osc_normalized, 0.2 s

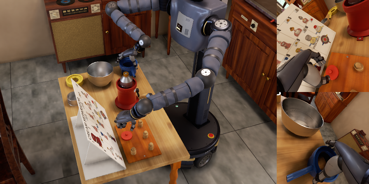R 374 -196 65, 0 0 -100, 50 -87 0, 96, tips 13 -7 124, 24 127 113, 3 119 118, -17 117 113, -30 123 86. L 680 248 83, -1 0 -100, -51 86 0, 39, tips 15 -20 124, 23 -73 126, 6 -73 125, -10 -40 66, -22 -39 59. Base. Camera 1229 1145 1228, -43 -62 -66, -82 57 0

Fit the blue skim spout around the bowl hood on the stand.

[-0.002, -0.001, -0.003, 0.005, 0.001, -0.001, -0.99, 0.039, 0.004, 0.005, 0.006, 0.015, -0.015, 0.000, -0.007, -0.002, 0.003, 0.011, -0.003, 0.000, 0.000, 0.000, 0.000, 0.000, 0.000, 0.000, 0.000, 0.000, 0.20, 0.000, 0.000, 0.000, 0.000, 0.000, 0.000, 0.000, 0.000, 0.000, 0.000, 0.000, 0.000, 0.000, 0.000, 0.000, 0.000, 0.000, 0.000]
